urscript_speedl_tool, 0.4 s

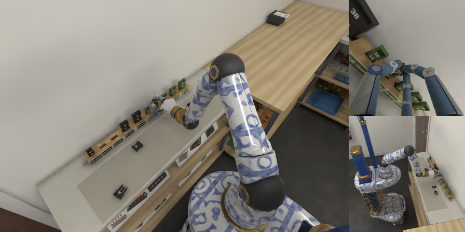R -112 695 688, -67 18 72, 52 -57 63, 18, tips 0 -22 148, 2 2 143, -23 13 149. Base. Camera 793, -2 77 64, 100 2 0

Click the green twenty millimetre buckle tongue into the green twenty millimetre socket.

speedl(in_tool([-0.017, -0.009, -0.001, 0.07, 0.16, -0.12]), a=5)
rq_move(249)
set_thumb([0.000, 0.000, 0.000])
set_index([0.000, 0.000, 0.000])
set_middle([0.000, 0.000, 0.000])
set_base([0.000, 0.000, 0.000])
